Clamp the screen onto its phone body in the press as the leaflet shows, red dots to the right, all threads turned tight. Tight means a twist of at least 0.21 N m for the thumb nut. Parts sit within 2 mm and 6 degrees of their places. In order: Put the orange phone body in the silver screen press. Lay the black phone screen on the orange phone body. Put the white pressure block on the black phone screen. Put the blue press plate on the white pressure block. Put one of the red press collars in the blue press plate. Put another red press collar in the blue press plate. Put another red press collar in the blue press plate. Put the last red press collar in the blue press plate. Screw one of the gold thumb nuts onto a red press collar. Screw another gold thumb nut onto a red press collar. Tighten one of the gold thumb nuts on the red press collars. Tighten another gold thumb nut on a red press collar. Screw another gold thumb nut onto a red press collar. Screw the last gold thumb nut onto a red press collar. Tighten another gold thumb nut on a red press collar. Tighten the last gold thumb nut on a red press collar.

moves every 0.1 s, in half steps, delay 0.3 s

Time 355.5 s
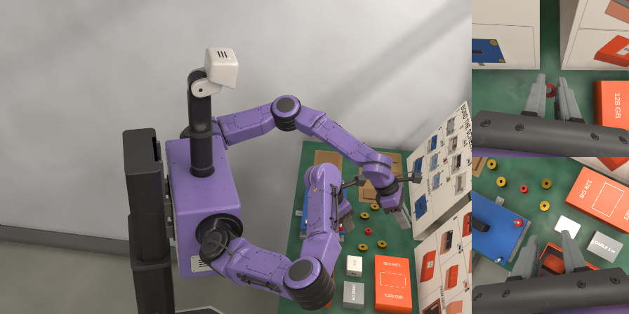C536 R581794572539590521546500411033e543751479 L632812595549585483467500406018e544757662

R538516544 L421502600500484503500
R551522559499502501500 L421504600500482503500
R565528574499504501500 L421504600501482501500
R574532584 L419502601501482501500
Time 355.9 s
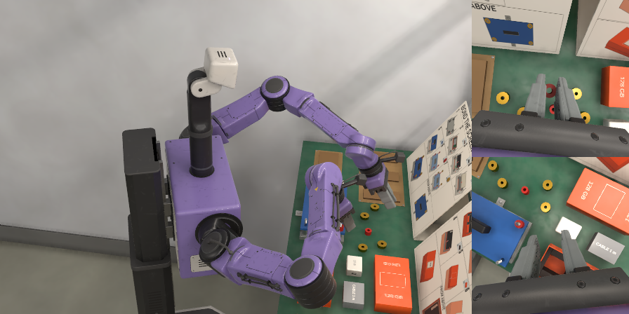C536 R582795574539590520546500411033e544750481 L621805609551585487475500403018e536748677

R578534591500504500500 L418504600501482501500
R578536591500504500500e554516600 L421502597500482503500
R574546587500504500500 L427504589500484503500
R566558575500504500500 L437506577500486503500
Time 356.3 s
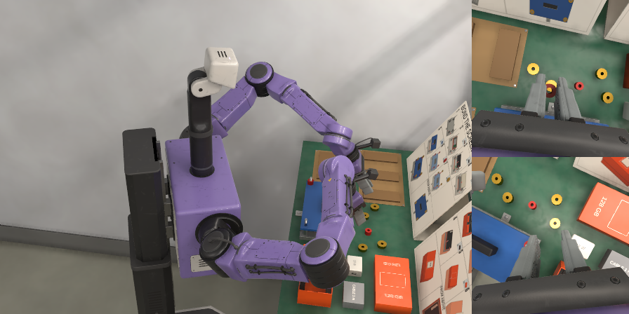C536 R593799586538591518544500410033e554748494 L606805627552585492485500401018e524745694

R547574552 L457516553
R524580527 L475522531501494501500
R508570509 L490520512
R503552500
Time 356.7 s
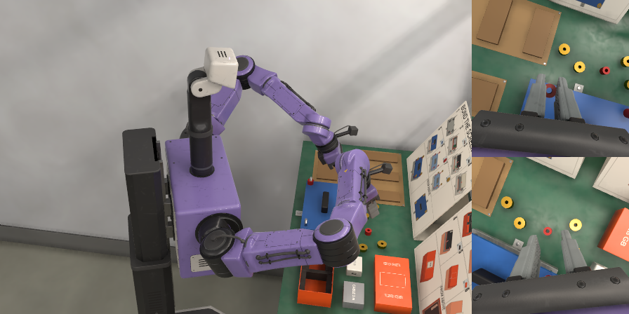C536 R606807601537591517542499409033e563752512 L593806643552585497495499400018e509746706

R500528500
R500512500500500500500
hold
hold
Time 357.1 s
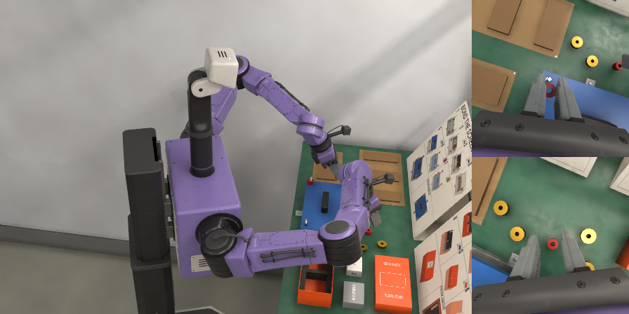C536 R610820605538591517541499409033e566757516 L590809647552586498497500400018e506748709

R499512499 L500500500
R499524499
R499536499
R500538500
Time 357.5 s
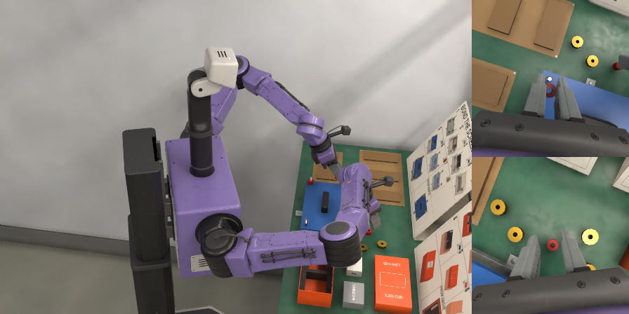C536 R610821605538591517541499409033e566758516 L590809647552586499497500400018e506748709

R500534500
R500528500
R500518500
hold
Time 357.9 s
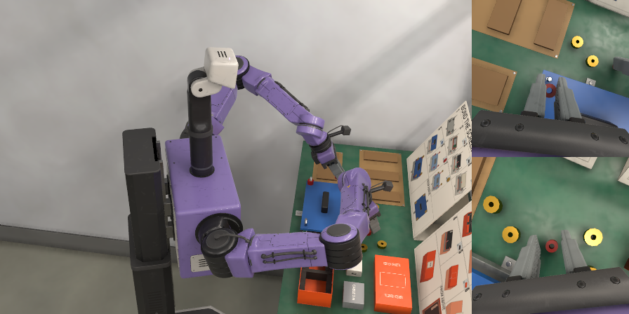C536 R610827605538591516541499409033e566761516 L590809647552586499497500400018e506748709

hold
hold
R500498500501500501466
hold
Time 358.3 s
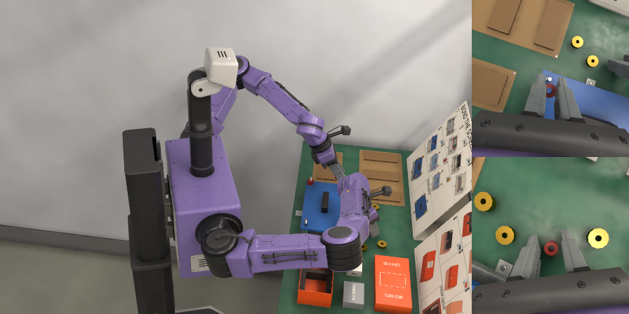C536 R610831605538591517541499409033e567762517 L590809647552586499497500400018e506748709

hold
hold
hold
hold
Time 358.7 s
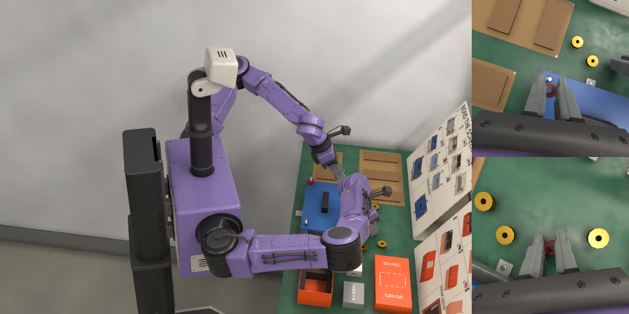C536 R610831605537591517541500409018e567763516 L590809647552586499497500400018e506748709

R499486499
R499470499
R500444500
R499424501
R494404500500498500500
R482398498500496500500
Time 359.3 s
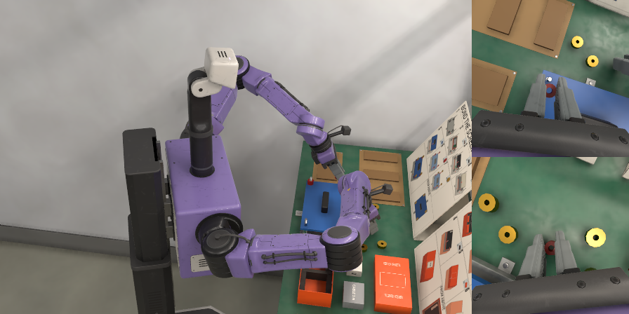C536 R609828605537591517541500409018e567762516 L590809647552586499497500400018e506748709

R449418495500488500500
R415446491500480500500
R392476488499474501500
R382490486499472501500
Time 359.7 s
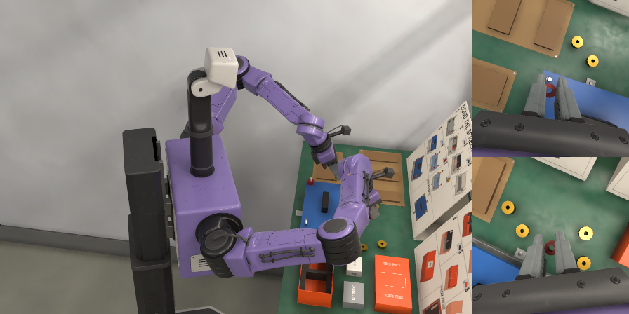C536 R608811605537591518543500410018e564754515 L590809647552586498497500400018e506748709

R379498486499470501500
R377502488500470500500
R377502488499470501500
R379502486499472501500
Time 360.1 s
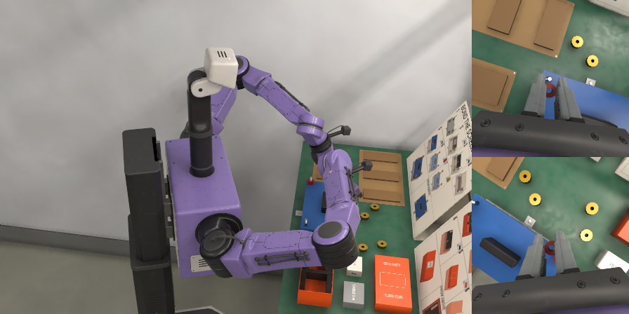C536 R589806603534591523556500417018e561750508 L590809647552586498497500400018e506748709

R390502487499474501500
R407506490501478501500
R437516493500484503500
R463522496
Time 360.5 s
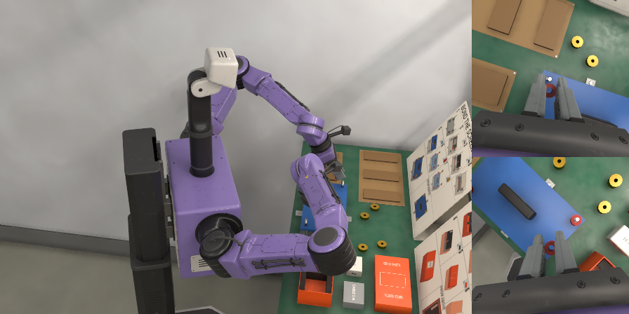C536 R567806600530591529570499428018e558749502 L590809647552586498497500400018e506748709

R485518498499496501500
R494510500500498500500
hold
hold
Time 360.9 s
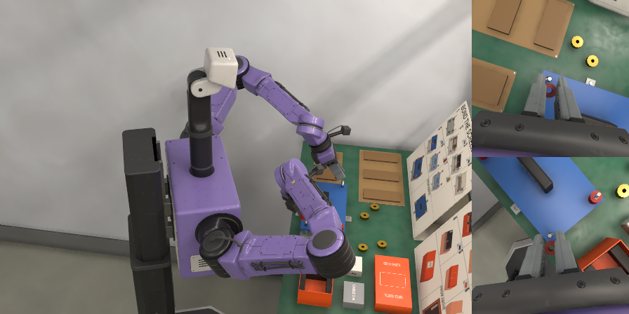C536 R557808599527591531576500435018e557749500 L590809647552586499497500400018e506748709

hold
R509502510 L511502500
R516504518 L523504501
R519508521 L527510500
R515512516 L523514501
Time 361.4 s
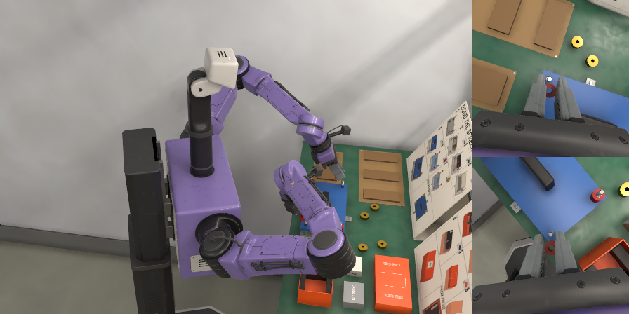C536 R556809599527591531576500435018e558749500 L590809647552586499497500400018e506748709

R508514509 L513514499
R503514503 L504514499
R500512500 L500514500
R500512500 L500512500
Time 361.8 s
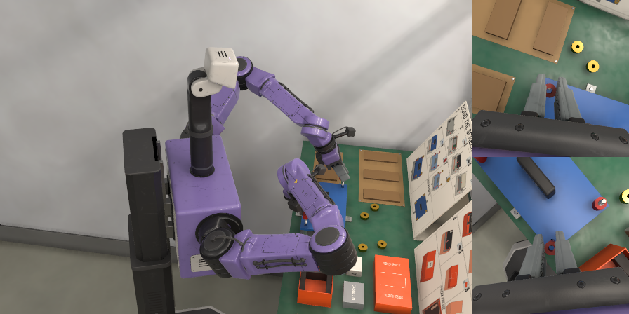C536 R559811602526591531576500435018e559750503 L594810647551586498497500400018e509748708

R500508500 L500508500
hold
hold
hold
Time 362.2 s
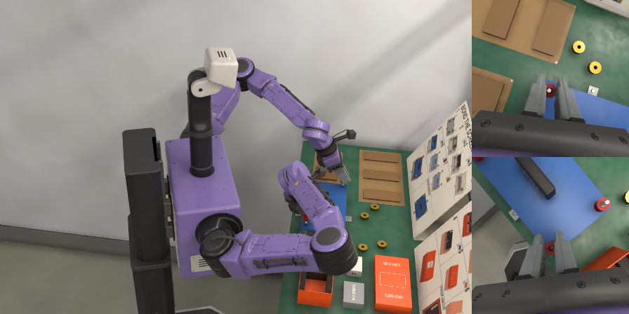C536 R559813602527591531576500436018e560751503 L595813647552586499497500400018e510749707

R499512499 L500510500
R499522499 L500520500
R499528499 L500528500
R500524500 L500526500
R500516500 L499518501
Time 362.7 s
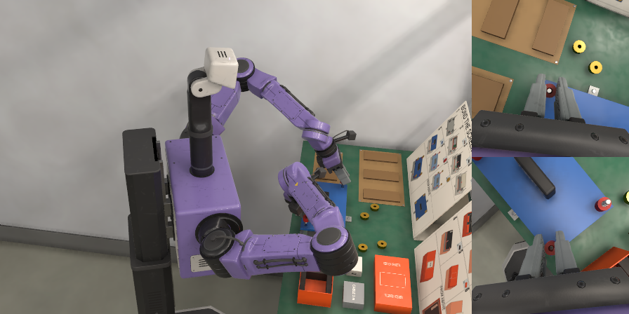C536 R559814602527591531576500435018e560751504 L595814647552586498497500400018e510749707

hold
hold
hold
R500500500500500500516 L500500500500500500516
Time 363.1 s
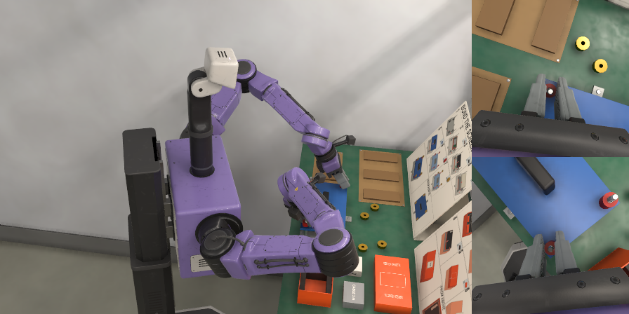C536 R559818602527591531576500435018e561753504 L595818647552586499497500400018e511751707

hold
hold
hold
hold
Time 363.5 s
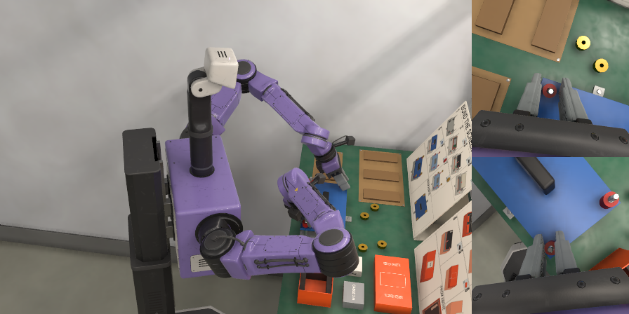C536 R559819602527591531576500435032e561753504 L595818647552586498497500400034e511751708

hold
R500490500 L500484500
R500476500 L500468497
R500456500 L506446489498496507500
R500444500 L512438478497494514508
R500436500 L521450461496488525500
R500440500 L528470447494484532500
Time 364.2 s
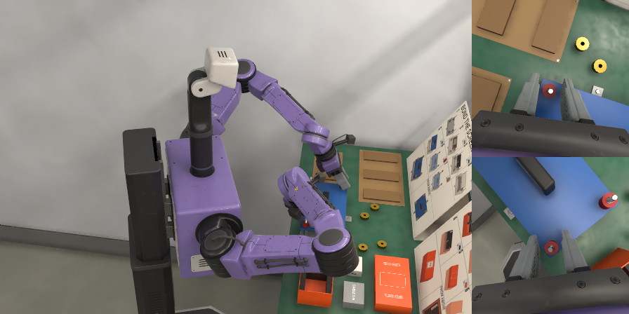C536 R559817602527591531576500436034e560752504 L595816647552586498497500400034e511750707

R500450500 L531488439493480536500
R500464500 L530498438494480538500
R500480500 L530502438494480538500
L530504438497480538500
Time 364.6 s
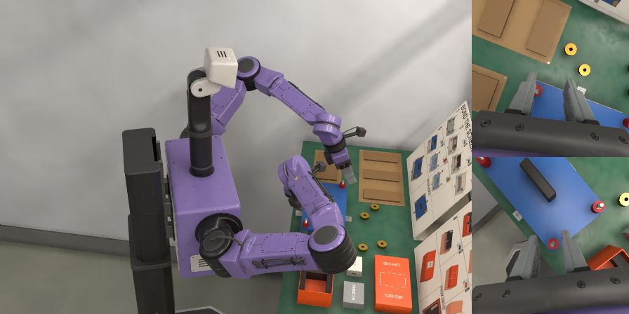C536 R559807602527591531576500435034e558748503 L598807641540592499504498400042e517745700

L530516438497478538500
L528534442499480534500
L520558457498486524500
L511574476500492511500
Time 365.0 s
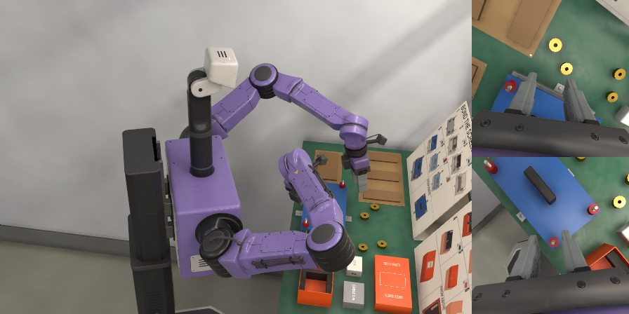C536 R559802602527591531576500435034e557746502 L603807630517599500518497402042e530744684

L503570494
L501552501500500500500
L501528501
hold
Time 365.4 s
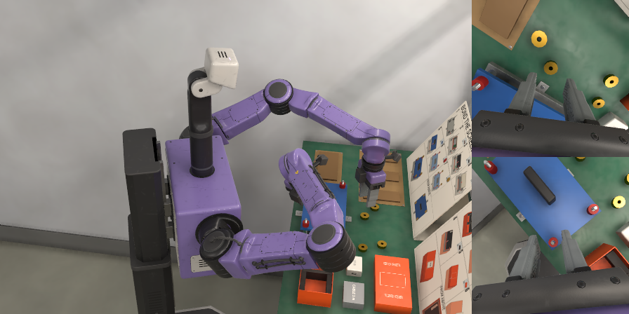C536 R559802602527591531576500435034e557746502 L607816621500600500528500404042e540750670

hold
hold
L499510501
L499522501
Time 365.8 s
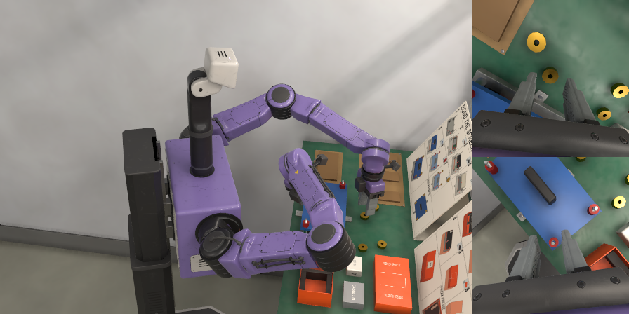C536 R559802602527591531576500435034e557746502 L608823621500600500528500404042e541753670

L497534500
L499538499
L500534500
L500530500
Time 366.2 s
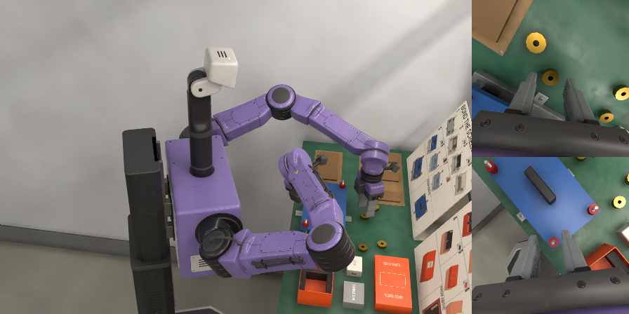C536 R559802602527591531576500435034e557746502 L607825622500600500527500404042e541754671

L500518500
hold
hold
hold
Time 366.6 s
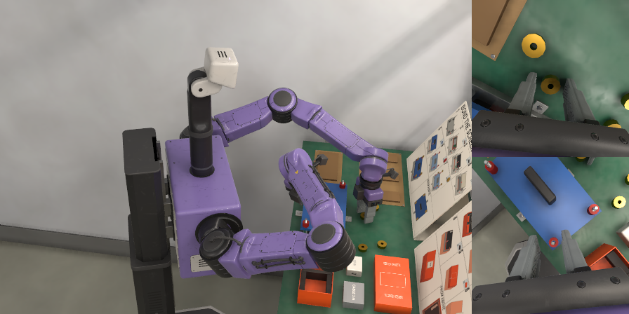C536 R559802602527591531576500435034e557746502 L607831622500600500528500404042e542757671

L500500500500500500460
L500500500500500500460
L500500500500500500460
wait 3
L500500500500500500473
hold
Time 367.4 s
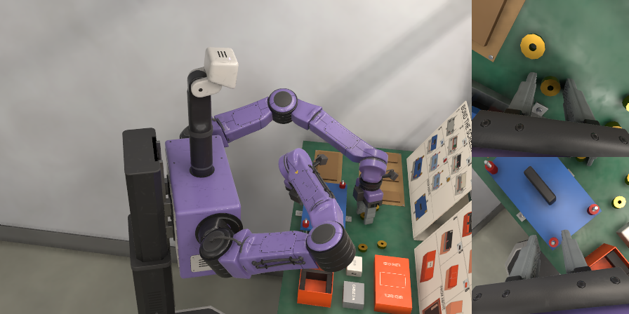C536 R559802602527591531576500435034e557746502 L607832622500600500527500404042e542758671

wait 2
L500482500
L500464500
L500432500
L499410501
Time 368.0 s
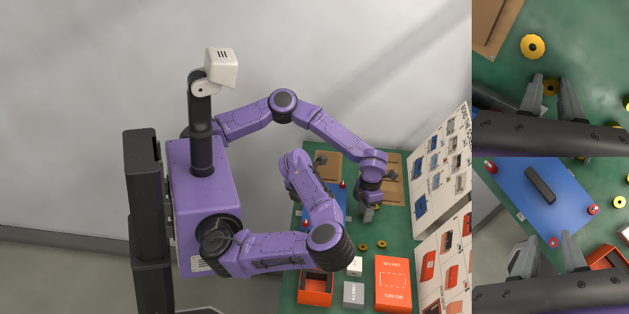C536 R559802602527591531576500435034e557746502 L607832622500600500527500404025e542758671

L496388501500496500500
L490382507500486500500
L471398521500454500500
L449428539500422500500
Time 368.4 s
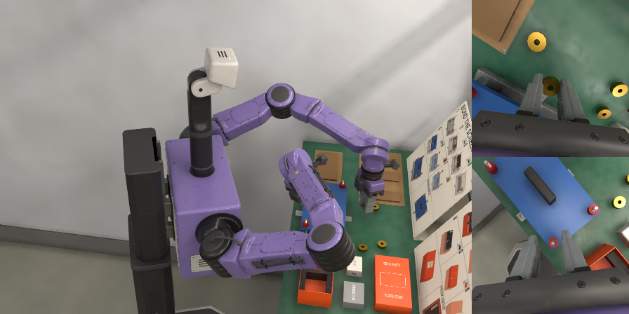C536 R559802602527591531576500435034e557746502 L607820622500600500528500404025e541753671

L431462549500396503500
R501500501499498499508 L425484555500386503500
R511500498494488497500 L424498556500384503500
R526502493489472494500 L424502556501384501500
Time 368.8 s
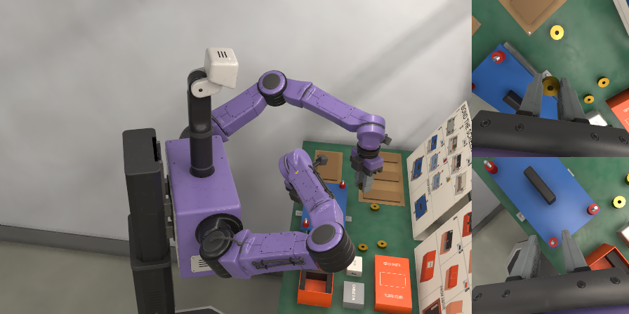C536 R559802602527591532576500435034e557746502 L602803626501600500556499417025e535744675

R549504488479450492500 L424502556500382503500
R567506484471430489500 L423500555500382503500
R584508480465412486500 L423500555500382503500
R593510477462400486500 L425502555500384503500
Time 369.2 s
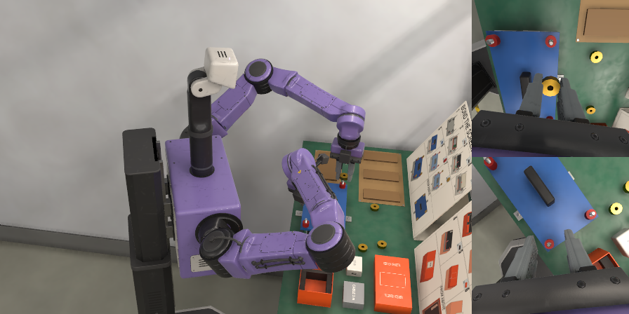C536 R562802602525592530583496444042e557746502 L588802636501600500597499474025e525740688

R597510476464392487500 L431502549501392501500
R599510477464388490500 L439502543501406501500
R600510476466388493500 L453508532501428501500
R600510476469386496500 L469512523499452501500
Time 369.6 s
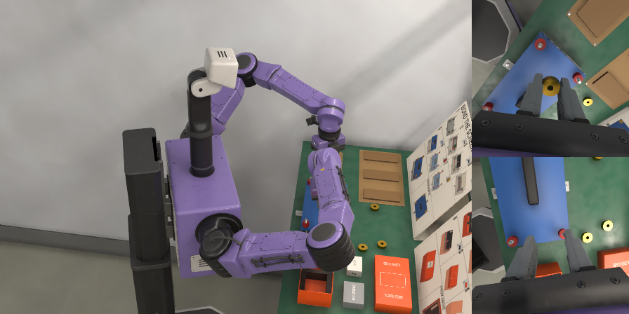C536 R577804598518596522598482497042e557746502 L575802645501600500589500545025e513741700

R600510476473386500500 L484512512499474501500
R600510476474386502500
R597520476477388505500 L499502501501498501500
R590534477481394506500
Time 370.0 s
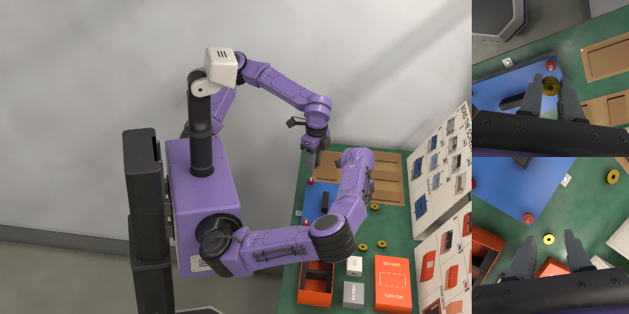C536 R595805594509599512575485564042e559746508 L567803651501600500563500577025e505743707

R564560484488422505500
R537578493493456501500
R513576496497482500500
R504556499
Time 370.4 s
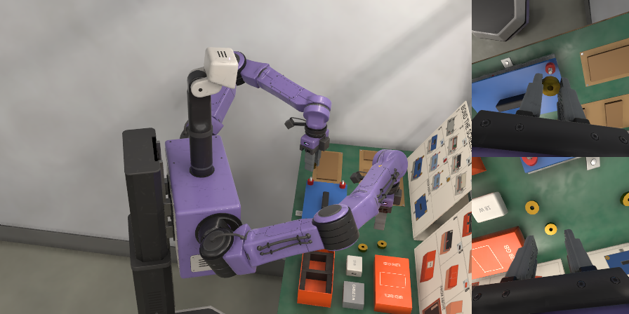C536 R612810590501600502519498598042e562747519 L567804651500600500562500579025e504744707

R500530500
hold
R497504500
hold
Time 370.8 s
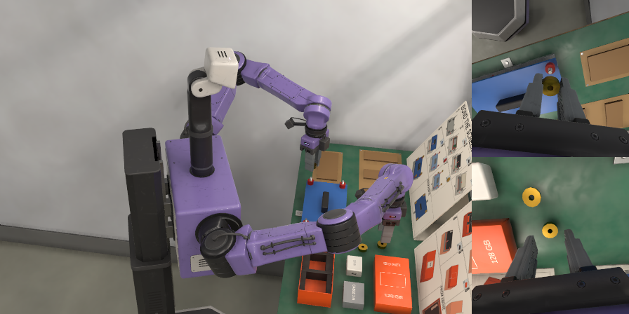C536 R615822589500600500506500600042e565754523 L567804651500600500562500579025e504743707

hold
R500510500
R500522500
R500534500
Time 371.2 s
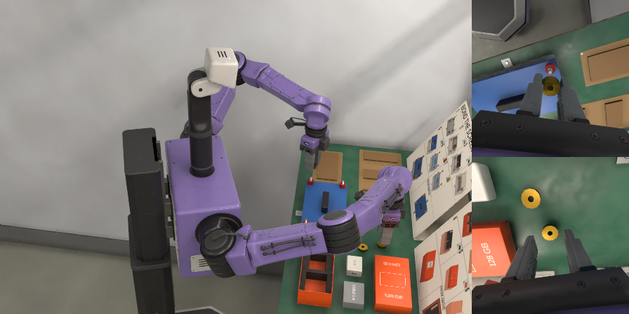C536 R615823589500600500506500600042e566754522 L567804651500600500562500579025e504743707

R501538499
R500536500
R499530499
R499518499
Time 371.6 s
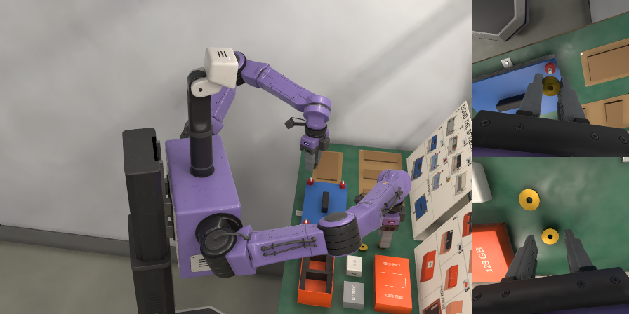C536 R615827589500600500506500600042e566756522 L567804651500600500562500579025e504744707

hold
R500502500
hold
R499498501500500500460
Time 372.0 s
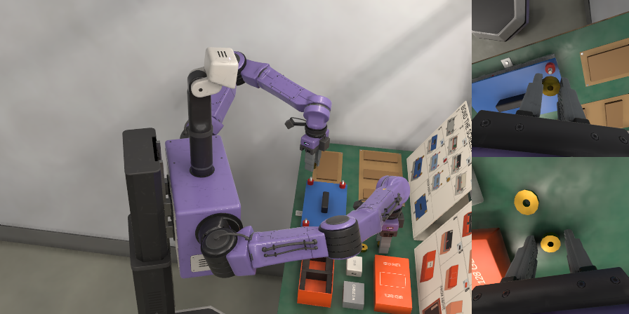C536 R615832589500600500506500600042e567759522 L567804651500600500562500579025e504743707

R500498500500500500460
R500498500500500500466
R500500500
hold
hold
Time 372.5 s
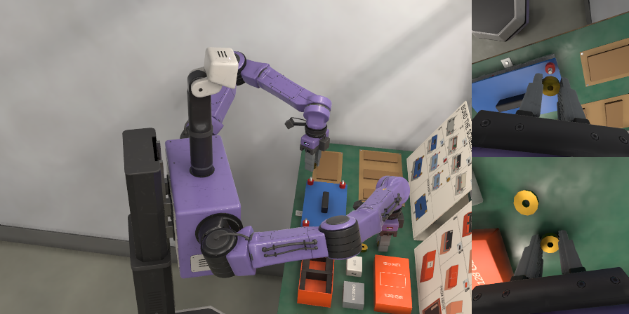C536 R615832589500600500506500600026e567759522 L567804651500600500562500579025e504743707

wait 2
R500486500
R500468500
R500442500
R500422500
R499402499
